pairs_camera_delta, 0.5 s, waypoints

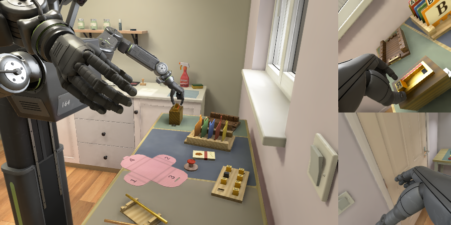R -61 -39 371, 80 51 31, 16 31 -94, 81, tips 13 -10 103, 18 89 104, 3 90 105, -11 90 102, -24 88 86. L 45 -52 1388, -1 94 33, -98 -8 19, 16, tips 13 -19 105, 13 -60 106, 5 -36 62, -8 -34 55, -18 -33 50. Base. Camera 513, 1 -94 -34

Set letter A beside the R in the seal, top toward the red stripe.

R: position x=+0 y=+0 z=+0 rotation rx=+0.1 ry=+0.0 rz=+0.0 | L: position x=+2 y=-29 z=-16 rotation rx=+3.0 ry=+1.6 rz=-3.6 grip=-1 thumb thumb_x=+0 thumb_y=+0 thumb_z=+0 index index_x=+0 index_y=+0 index_z=+0 middle middle_x=-1 middle_y=+0 middle_z=+0 ring ring_x=+0 ring_y=+0 ring_z=-1 little little_x=+1 little_y=+0 little_z=+0 | base forward=+0 left=+0 turn_left=+0.0
